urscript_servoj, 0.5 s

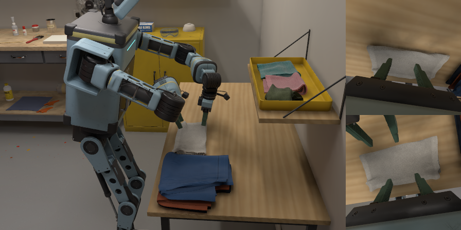R joints 79 17 -101 122 43 -92 107, 325 -20 894, 35 1 -94, 1 -100 -1, 60. L joints 82 11 -88 78 80 -88 63, 440 11 894, -15 0 -99, -8 -100 1, 60. Torso joints 505. Base. Camera 487 -1579 1717, -11 89 -45, 99 11 -4
servoj([1.3804, 0.3003, -1.7669, 2.1217, 0.7555, -1.6080, 1.8647]) # right
rq_move(117) # right
servoj([1.4232, 0.1835, -1.5374, 1.3573, 1.3966, -1.5307, 1.0935]) # left
rq_move(117) # left
set_torso([0.505])
set_base([0.000, 0.000, 0.0000])

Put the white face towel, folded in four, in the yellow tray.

servoj([1.3545, 0.2183, -1.7603, 2.0642, 0.7608, -1.6388, 1.9145]) # right
servoj([1.4099, 0.1219, -1.5312, 1.2600, 1.4590, -1.5664, 1.1081]) # left
set_base([0.000, 0.000, -0.0001])
